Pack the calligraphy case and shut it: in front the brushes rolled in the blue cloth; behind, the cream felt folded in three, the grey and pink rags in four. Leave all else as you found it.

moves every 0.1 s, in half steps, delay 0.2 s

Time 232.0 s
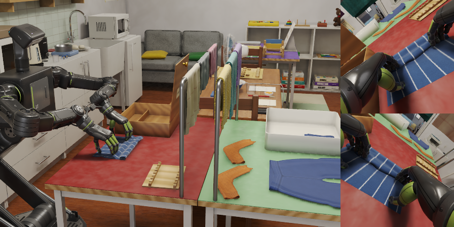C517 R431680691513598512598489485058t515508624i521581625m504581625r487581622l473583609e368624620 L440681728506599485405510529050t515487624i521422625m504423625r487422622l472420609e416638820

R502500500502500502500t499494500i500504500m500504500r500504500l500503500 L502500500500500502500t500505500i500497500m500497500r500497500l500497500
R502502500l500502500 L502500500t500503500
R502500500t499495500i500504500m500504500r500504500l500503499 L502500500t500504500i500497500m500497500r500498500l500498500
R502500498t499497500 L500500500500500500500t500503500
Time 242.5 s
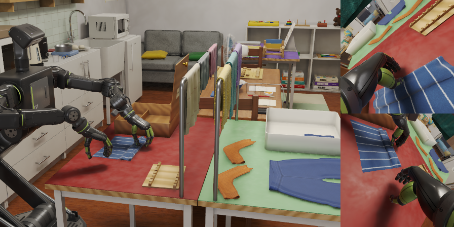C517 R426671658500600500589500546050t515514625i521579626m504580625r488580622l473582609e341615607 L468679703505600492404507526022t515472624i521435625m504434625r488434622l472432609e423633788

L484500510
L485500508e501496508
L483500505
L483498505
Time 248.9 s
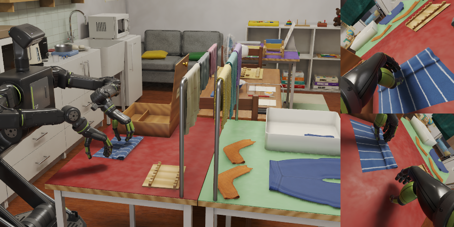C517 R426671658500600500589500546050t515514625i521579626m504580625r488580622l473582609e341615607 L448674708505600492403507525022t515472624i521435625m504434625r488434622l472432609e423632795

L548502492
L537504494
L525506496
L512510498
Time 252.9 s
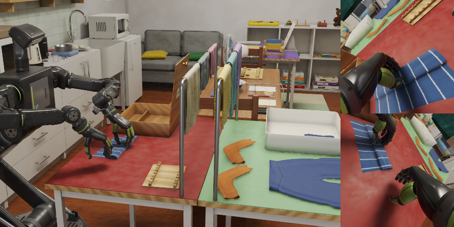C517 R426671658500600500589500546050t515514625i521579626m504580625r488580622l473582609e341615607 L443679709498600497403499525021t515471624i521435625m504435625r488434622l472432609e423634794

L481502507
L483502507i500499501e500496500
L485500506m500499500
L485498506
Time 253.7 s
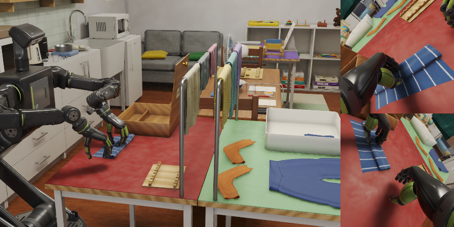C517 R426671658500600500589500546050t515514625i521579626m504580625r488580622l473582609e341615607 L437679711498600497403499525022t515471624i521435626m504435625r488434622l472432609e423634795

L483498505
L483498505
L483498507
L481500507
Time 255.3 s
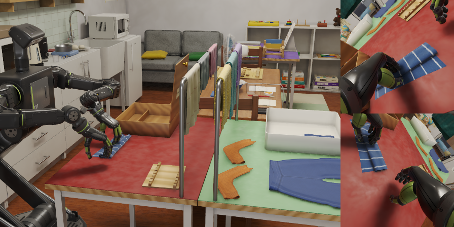C517 R426671658500600500589500546050t515514625i521579626m504580625r488580622l473582609e341615607 L430678712501600494403503525022t515471624i522435625m504435625r488434622l472432609e422636796

L512482500i499500500
L519486497
L525490496e502488498
L529492495e502490498
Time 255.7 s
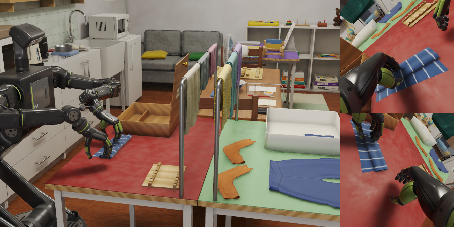C517 R426671658500600500589500546050t515514625i521579626m504580625r488580622l473582609e341615607 L432675712505600492403507525022t515471624i521434625m504435625r488434622l472432609e423634797

L533496495e502492500
L537498494
L537502494
L534504493
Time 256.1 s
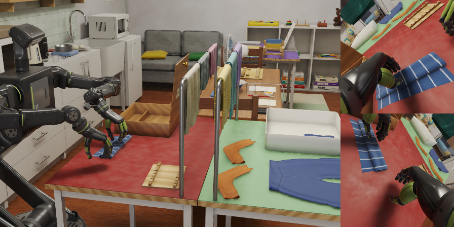C517 R426671658500600500589500546050t515514625i521579626m504580625r488580622l473582609e341615607 L440674710505600492403507525022t515471624i521434625m504435625r488434622l472432609e423632797

L525508494
L514510498
L506514501500500502500
L502516502499500504500
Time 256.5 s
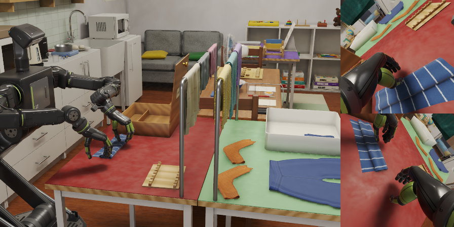C517 R426671658500600500589500546050t515514625i521579626m504580625r488580622l473582609e341615607 L446676709505600492403507525022t515471624i521434625m504435625r488434622l472432609e423633796

L498516502501500504500
L491508503507500505500
L485502504508500503500
L481500505504500501500
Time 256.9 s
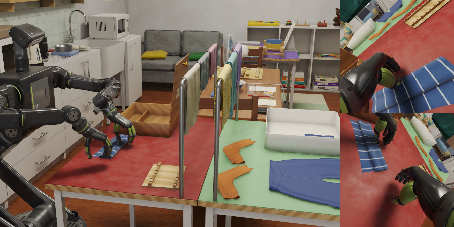C517 R426671658500600500589500546050t515514625i521579626m504580625r488580622l473582609e341615607 L446679709501600494403503525021t515470624i521434625m504435625r488434622l472432609e423634795

L481500507t500502500
L483500507
L483500505t500503501
L483500505t500504501
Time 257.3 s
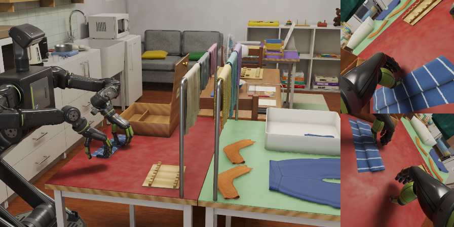C517 R426671658500600500589500546050t515514625i521579626m504580625r488580622l473582609e341615607 L443679709501600496403502525020t515470624i521434625m504435625r488434622l472432609e423635795

L483498505e500496498
L483498505e502492502
L481498505e500498500
L481500505t500503500
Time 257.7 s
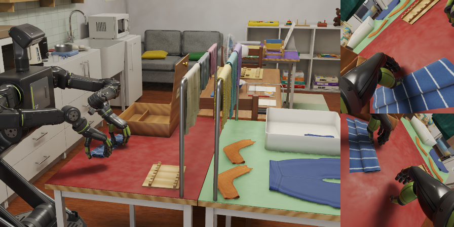C517 R426671658500600500589500546050t515514625i521579626m504580625r488580622l473582609e341615607 L439679710501600496403502525022t515471624i521434625m504435625r488434622l472432609e423634795

L483500505
L483500505
L483498505
L481498505t500502501
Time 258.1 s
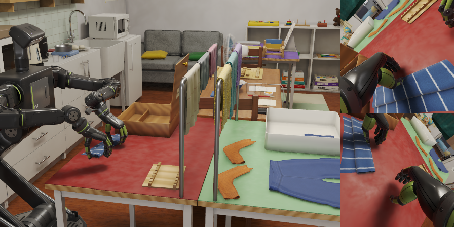C517 R426671658500600500589500546050t515514625i521579626m504580625r488580622l473582609e341615607 L435679711501600496403502525023t515472624i521434625m504435625r488434622l472432609e423635795

L481498505
L483500505
L483500507
L483498507t500501500
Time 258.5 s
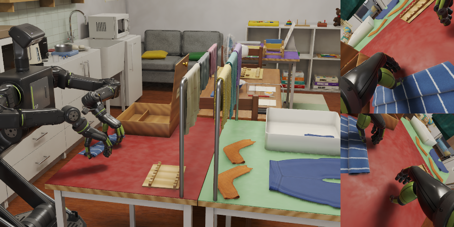C517 R426671658500600500589500546050t515514625i521579626m504580625r488580622l473582609e341615607 L432679712501600496403502525023t515472625i521434625m504435625r488434622l472432609e423635795

L483498505
L483500505
L481500505
L481498505
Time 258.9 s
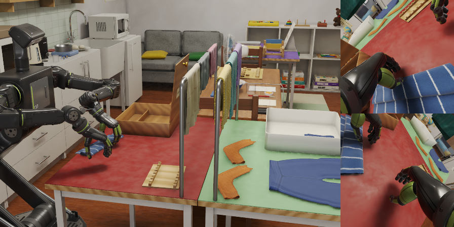C517 R426671658500600500589500546050t515514625i521579626m504580625r488580622l473582609e341615607 L428679713501600496403502525023t515472624i521434625m504435625r488434622l472432609e422636796

L483498505
L483498505
L483500505
L483500505
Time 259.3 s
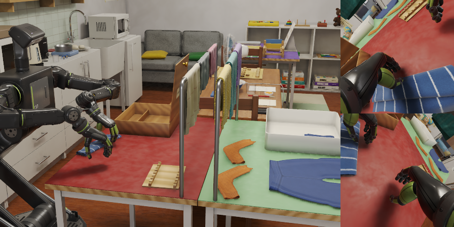C517 R426671658500600500589500546050t515514625i521579626m504580625r488580622l473582609e341615607 L425679713501600496403502525022t515472624i521434625m504435625r488434622l472432609e422637795

L483498507e501496496
L481498505e503494496
L481498505
L483498505
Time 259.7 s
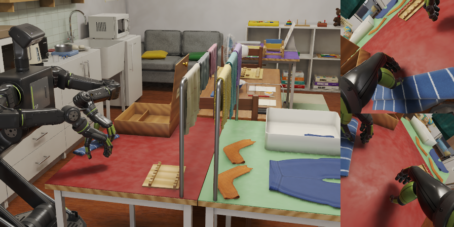C517 R426671658500600500589500546050t515514625i521579626m504580625r488580622l473582609e341615607 L421679714501600496403502525023t515472624i521434625m504435625r488434622l472432609e422636795

L483500505
L483500505
L483498505t500501500
L483498507
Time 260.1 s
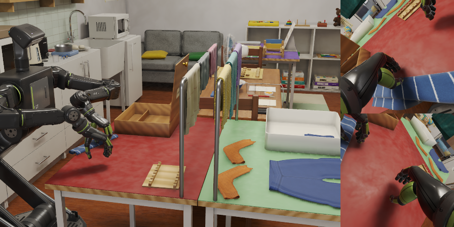C517 R426671658500600500589500546050t515514625i521579626m504580625r488580622l473582609e341615607 L418679715501600496403502525023t515472624i521434625m504435625r488434622l472432609e422637794

L485500506
L491500503
L496498501
Lt500501501
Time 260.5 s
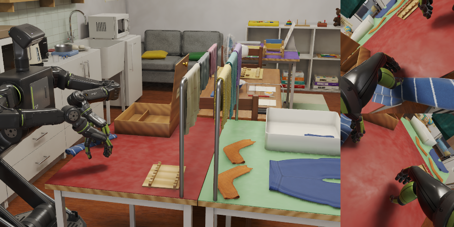C517 R426671658500600500589500546050t515514625i521579626m504580625r488580622l473582609e341615607 L415680716501600496403502525022t515472624i521434625m504435625r488434622l472432609e422638793

hold
hold
hold
hold
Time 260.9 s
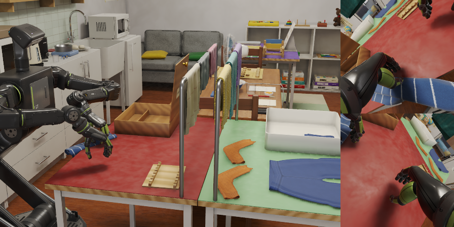C517 R426671658500600500589500546050t515514625i521579626m504580625r488580622l473582609e341615607 L414679716501600496403502525022t515472625i521434625m504435625r488434622l472432609e422638793

Lt500501500
hold
L500496502
L502490502
L504482501
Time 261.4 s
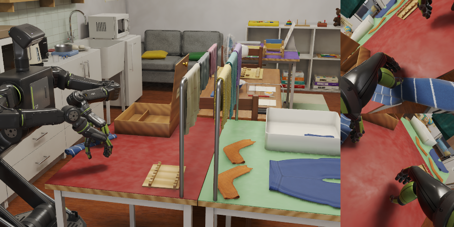C517 R426671658500600500589500546050t515514625i521579626m504580625r488580622l473582609e341615607 L414679716501600496403502525022t515472625i521434625m504435625r488434622l472432609e422638793

L504478501l501499500
L502478502500502500500t500503500i500497500m500497500r500497500l501497500
L500478502502506500500t500500499i501500500m500499500r499500500l500499500
L498478502504508501500t500505500i500495500m500494500r500495500l500495500
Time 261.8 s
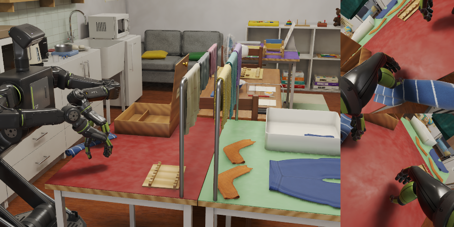C517 R426671658500600500589500546050t515514625i521579626m504580625r488580622l473582609e341615607 L415676715501600496403502525023t515472625i521434625m504434625r488434622l473432609e423636793

L495478503504508501500t500501500i500499500m500499500r500499500l500499500
L495482505504510501500t500508500i500493500m500493500r500493500l500493500
L495486505502510500500t500502500i500497500m500498500r500498500l500499500
L495490503502510500500t500507500i500493500m500493500r500493500l500493500
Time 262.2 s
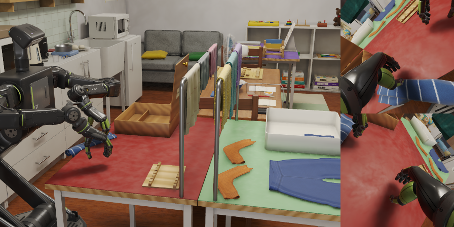C517 R426671658500600500589500546050t515514625i521579626m504580625r488580622l473582609e341615607 L415672716500600499405501531030t515476625i521431625m504430625r488430622l473428609e423633794

L495494505500508500500t500501500i500499500m500499500r500499500l500499500
L495498505500508500500t500506500i500494500m500494500r500494500l500494500
L493498505500510500500t500501500i500499500m500499500r500499500l500499500
L491498505498510500500t500506500i500494500m500494500r500494499l500494500
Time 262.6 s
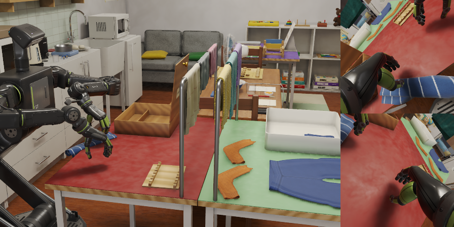C517 R426671658500600500589500546050t515514625i521579626m504580625r488580622l473582609e341615607 L414670716500600500407500538041t515481625i521425626m504425625r488425622l472423610e423632795

L491498505498510500500t500501500i500500499m500499500r500500499l500498500
L491498505498510500500t500506500i500495500m500495500r500494500l500494500e500494512
L491498507498510500500t500501500i500499500m500500499r500499500l500498500
L489498506500510500500t500506500i500494501m500495500r500494500l500496500
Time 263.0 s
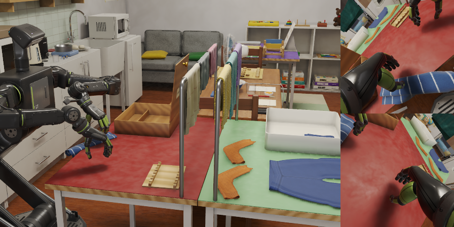C517 R426671658500600500589500546050t515514625i521579626m504580625r488580622l473582609e341615607 L413670717500600499411501545049t515485625i521421625m504421626r488421621l472418610e423631798

L489498506500510502500t501501500i500499500m500499500r500499500l500499500
L489496504498510502500t501506500i500494500m500494500r500494500l501498500
L489498506498510500500t500501500i500499500m500499500r500499500l500498500
L489498506500510500500t500506500i500494500m500494500r500495500l500495499
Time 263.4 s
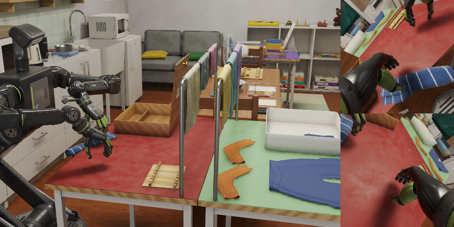C517 R426671658500600500589500546050t515514625i521579626m504580625r488580622l473582609e341615607 L411670718499600498414501551057t515489625i521417626m504417625r487416622l472414610e423631801

L489498504500508500500t500502500i500499500m500498500r500499500l500498499
L491498505498508500500t500506500i500495500m500494500r500495500l500496499
L491498507498510500500t500502500i500498500m500498500r500498500l500498499
L491498507498510500500t500505500i500495500m500495500r500494500l499494498
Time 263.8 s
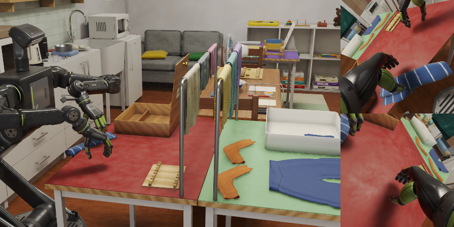C517 R426671658500600500589500546050t515514625i521579626m504580625r488580622l473582609e341615607 L408670718500600497418501558067t515494625i521412626m504412625r487412622l473411609e423631802

L493498505500510500500t500503500i500497500m500498500r500497500
L493504505500508500500t500505500i500496500m500496500r500495500l499494498
L495510505t500503500r500498500l500497499
L495520505t500503500i500497500m500496500r500497500l500497499
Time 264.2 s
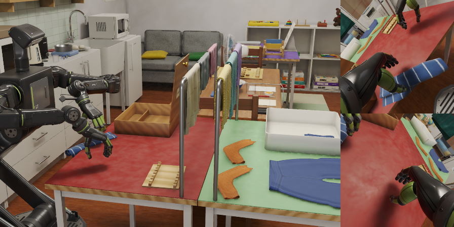C517 R426671658500600500589500546050t515514625i521579626m504580625r488580622l473582609e341615607 L407670719499600497423502563076t515499625i521408626m504408625r487407622l472406608e422632805

L495528503r500498500
L497522504
hold
L498500502
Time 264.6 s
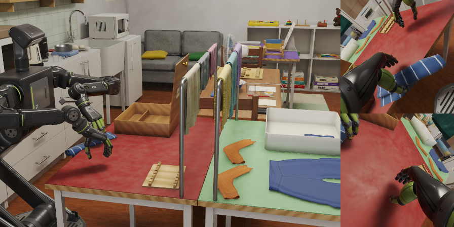C517 R426671658500600500589500546050t515514625i521579626m504580625r488580622l473582609e341615607 L406675720499600497423501564083t515502625i521404626m504404625r487404622l472404607e421635806

L498498502
hold
L500500502
L500504502
L500508502
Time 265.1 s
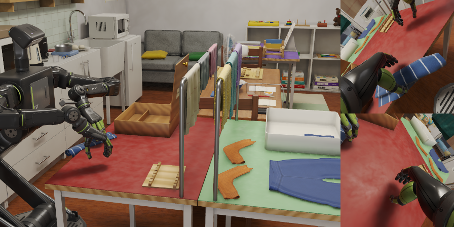C517 R426671658500600500589500546050t515514625i521579626m504580625r488580622l473582609e341615607 L406676720499600497423502564083t515502625i521404626m504404625r487403622l472404607e421635806

L497510504
L497512504
L497514504
L498514502
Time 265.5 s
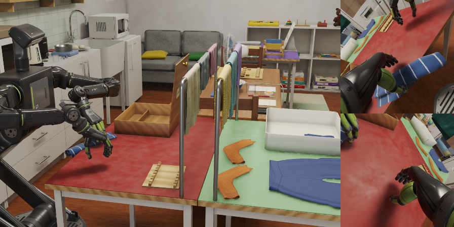C517 R426671658500600500589500546050t515514625i521579626m504580625r488580622l473582609e341615607 L406678720499600497423502564083t515502625i521404626m504404625r487403622l472404607e421637806

L498512502
L498508502
L497506504m500501500r500501500l500501500
L500504502t500498500r500502500
